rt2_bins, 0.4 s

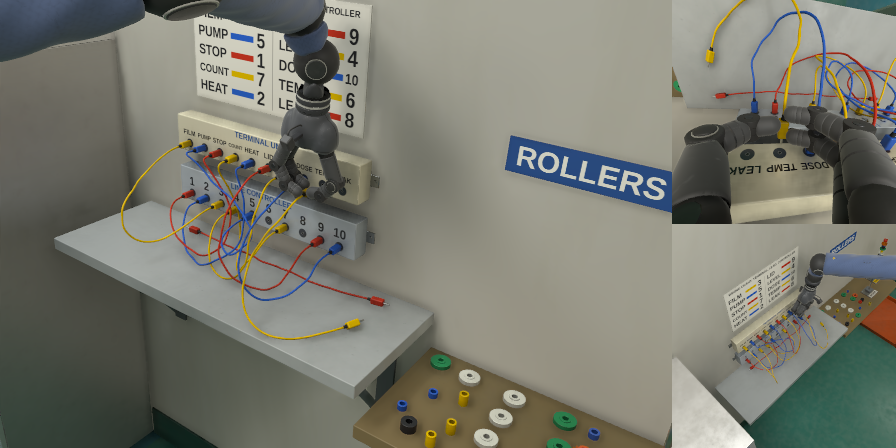R 954 -286 211, 9 16 -98, -19 97 14, 4, tips 0 -16 159, 15 9 161, -15 14 161. Base. Camera 163 -1105 697, 66 61 -43, 70 -72 5

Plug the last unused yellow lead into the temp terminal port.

0 128 128 128 128 128 128 255 128 127 129 128 129 128 128 129 128 128 128 128
